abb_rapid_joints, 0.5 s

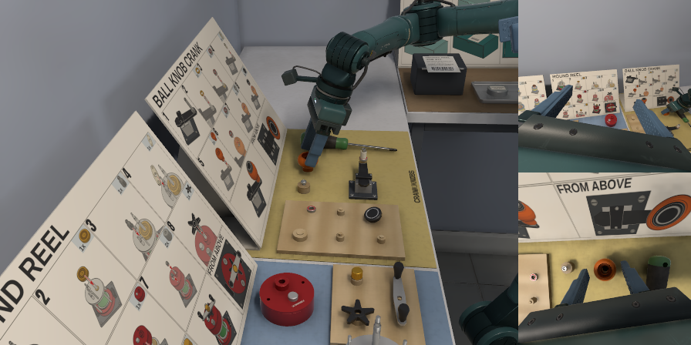R joints 65 57 -66 100 -117 82 51, 529 -314 40, 32 -5 -95, -18 -98 -1, 58. L joints 70 47 -25 124 -119 76 17, 498 167 409, 85 -47 -24, -52 -82 -24, 110. Torso joints 365. Camera 799 538 546, -16 -84 -52, -97 22 -5
T_ROB_R: MoveAbsJ [64.6,57.1,-65.8,100.2,-117.3,82.2,50.5], vmax, fine, tool0;
T_ROB_R: g_MoveTo 57.6;
T_ROB_L: MoveAbsJ [70.0,47.1,-25.2,123.8,-119.0,75.6,16.6], vmax, fine, tool0;
T_ROB_L: g_MoveTo 110.0;
Set_torso [365.3];

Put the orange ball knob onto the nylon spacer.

T_ROB_R: MoveAbsJ [63.3,56.2,-66.4,98.4,-118.5,80.2,50.0], vmax, fine, tool0;
